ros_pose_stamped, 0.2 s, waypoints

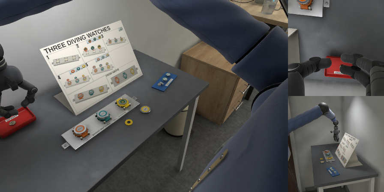R 800 201 998, 1 0 -100, -4 100 0, 19, tips 0 -22 159, 15 20 160, -15 20 160. Base. Camera 109 281 1511, 51 -56 -65, -74 -68 0
pose: {position: {x: 0.8004, y: 0.2008, z: 0.9978}, orientation: {x: -0.020, y: 1.000, z: 0.000, w: 0.006}}
gripper: {position: 0.0194}
thumb: {thumb_x: 0.0000, thumb_y: -0.0218, thumb_z: 0.1588}
index: {index_x: 0.0152, index_y: 0.0201, index_z: 0.1602}
middle: {middle_x: -0.0152, middle_y: 0.0201, middle_z: 0.1602}
base: {forward: 0.0000, left: 0.0000, turn_left: 0.000}

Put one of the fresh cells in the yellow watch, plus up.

pose: {position: {x: 0.7138, y: 0.1618, z: 0.9978}, orientation: {x: 0.001, y: 1.000, z: 0.002, w: 0.000}}
gripper: {position: 0.0196}
index: {index_x: 0.0152, index_y: 0.0202, index_z: 0.1601}
middle: {middle_x: -0.0152, middle_y: 0.0203, middle_z: 0.1601}
base: {forward: 0.0000, left: -0.0001, turn_left: 0.000}
